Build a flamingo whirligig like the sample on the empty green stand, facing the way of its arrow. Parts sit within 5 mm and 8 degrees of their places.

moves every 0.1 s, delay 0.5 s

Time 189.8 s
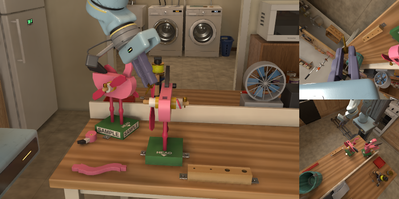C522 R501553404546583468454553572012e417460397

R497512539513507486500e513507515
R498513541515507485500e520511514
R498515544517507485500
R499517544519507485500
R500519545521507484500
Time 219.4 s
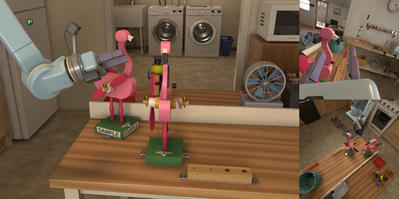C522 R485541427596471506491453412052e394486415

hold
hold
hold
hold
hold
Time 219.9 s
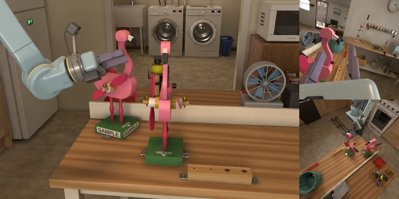C522 R485541427596471506491453412052e394486415

done
